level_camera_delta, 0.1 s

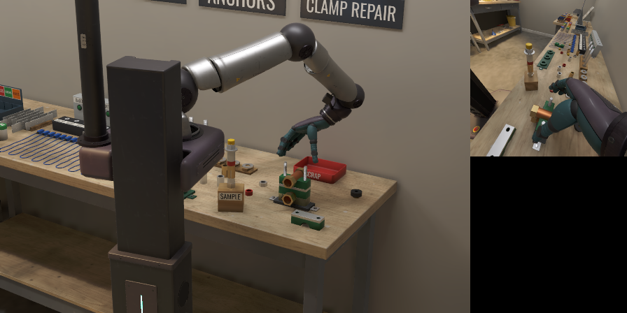R 189 805 2043, -25 88 -41, -85 1 53, 96, tips 15 -12 123, 21 105 124, 4 106 125, -12 107 121, -28 105 102. Base. Camera 969, 0 37 93, 100 0 0

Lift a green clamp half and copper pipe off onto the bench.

R498547509501500500500t500500500i500500500m500500500r500500500l500500500 B500500500
